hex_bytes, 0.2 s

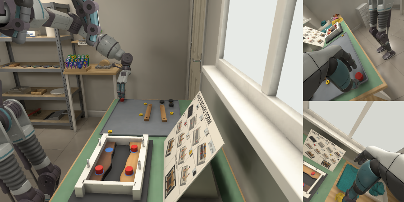R -181 29 422, 0 100 0, 100 0 -5, 119, tips 21 -14 152, 30 130 154, 6 130 155. L -208 505 1434, 0 100 0, 5 0 100, 37, tips 21 -30 153, 34 -87 155, 9 -87 154. Base. Camera 561, 0 36 93, 100 1 0

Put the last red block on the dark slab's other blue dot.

80080080080080080000080080080080080080080080080083D7F68C17FF8017E1B0A800800800800800800800800800800800800
